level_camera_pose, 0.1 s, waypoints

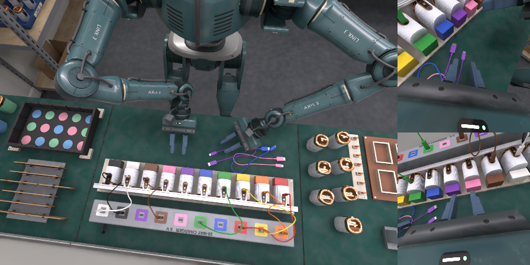R -78 739 203, -9 62 -78, -99 0 11, 30. L 97 775 228, -71 65 -26, -35 -1 94, 26. Base. Camera 825, -1 94 34, 100 1 0
R480685301491562422401500511030 L524694307429565474465499594026 B500500500

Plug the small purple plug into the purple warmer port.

R480685301491562422401501512030 L517700303429565473464499593026
